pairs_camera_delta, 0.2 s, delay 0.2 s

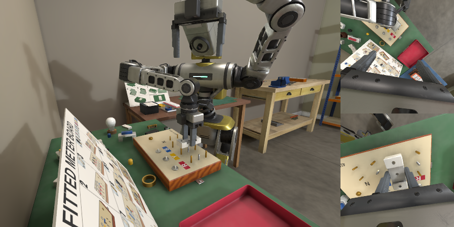R 73 105 647, 2 96 29, 49 25 -84, 39. L 71 -164 445, 2 96 29, 86 13 -48, 110. Base. Camera 1183, -2 -96 -29

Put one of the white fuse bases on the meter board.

R: position x=-1 y=+2 z=+1 rotation rx=-0.1 ry=+0.0 rz=+0.0 grip=-10 | L: position x=+0 y=+0 z=+0
